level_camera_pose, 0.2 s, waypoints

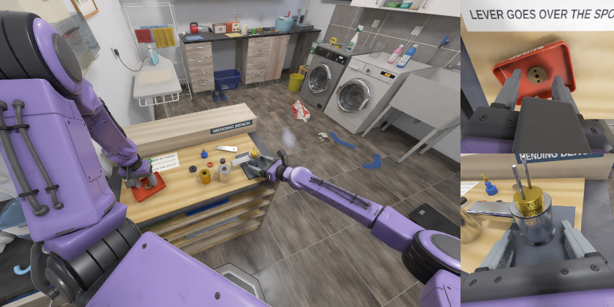R 128 569 454, -63 39 67, 73 0 69, 78. L -353 565 343, 0 100 0, 99 0 17, 54. Base. Head 26 48. Camera 611, 0 74 67, 100 0 0
R532642364437539567573500569078 L412641336500600500599500517054 B500500500 E500500

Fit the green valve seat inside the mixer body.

R532647364438542566572500569078 L409634344500600500598500522054
